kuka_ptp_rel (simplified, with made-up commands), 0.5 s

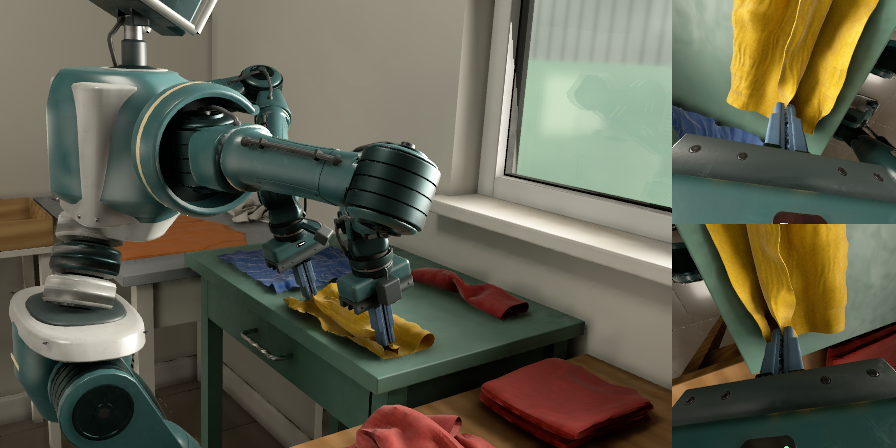R joints 97 79 -123 139 -125 66 -22, 329 -285 852, 27 0 -96, 96 1 27, 2. L joints 102 -3 -118 114 70 -70 34, 335 -44 853, 34 1 -94, -94 -1 -34, 2. Torso joints 377. Base. Camera -340 -1106 1291, 55 80 -24, 83 -56 4

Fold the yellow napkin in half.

R: PTP_REL {A1 -0.74, A2 -0.20, A3 -0.39, A4 0.10, A5 -1.58, A6 -0.29, A7 0.84}
R: GRIP(5.5)
L: PTP_REL {A1 -0.43, A2 -0.19, A3 -0.33, A4 0.12, A5 -0.56, A6 0.01, A7 0.54}
L: GRIP(0.0)
